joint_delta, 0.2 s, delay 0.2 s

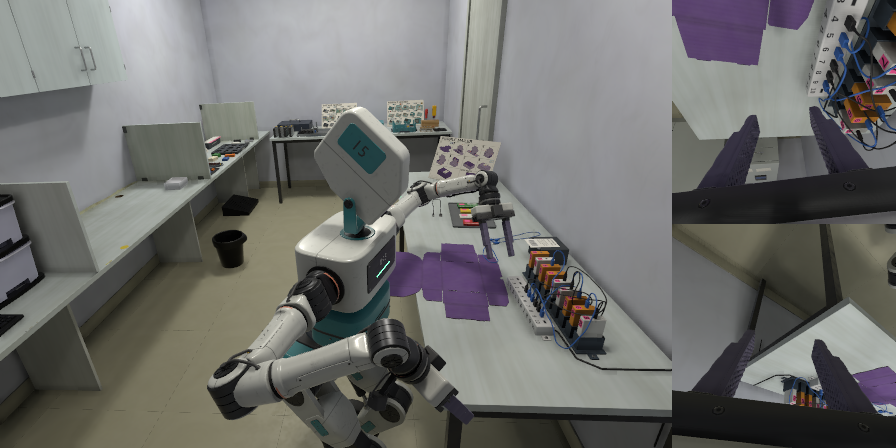R joints 112 86 -87 109 -63 82 152, 428 -330 212, 33 47 -82, -82 57 0, 70. L joints 120 87 -96 109 -63 82 152, 427 334 210, 33 -47 -82, 82 58 0, 62. Torso joints 242. Base. Camera 531 -923 860, -46 79 -40, 88 48 -6

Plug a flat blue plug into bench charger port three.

R500500500500500500500500 L472555511427491558379500
